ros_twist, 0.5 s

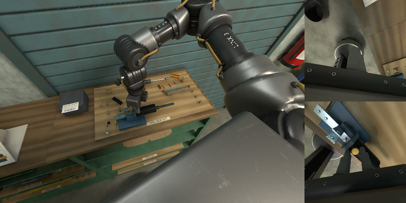R 443 -151 108, 0 0 -100, 72 -69 0, 23. L 428 358 192, 0 0 -100, 63 -78 0, 0. Base. Head -30 52. Camera 115 -37 593, 54 -31 -79, -50 -87 0

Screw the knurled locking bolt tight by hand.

right_twist: {linear: {x: 0.009, y: -0.003, z: -0.002}, angular: {x: 0.00, y: 0.00, z: 1.75}}
right_gripper: {position: 0.023}
left_twist: {linear: {x: 0.000, y: 0.000, z: 0.000}, angular: {x: 0.00, y: 0.00, z: 0.00}}
left_gripper: {position: 0.000}
cmd_vel: {linear: {x: 0.000, y: 0.000}, angular: {z: 0.000}}
head: {pan: 0.00, tilt: 0.00}
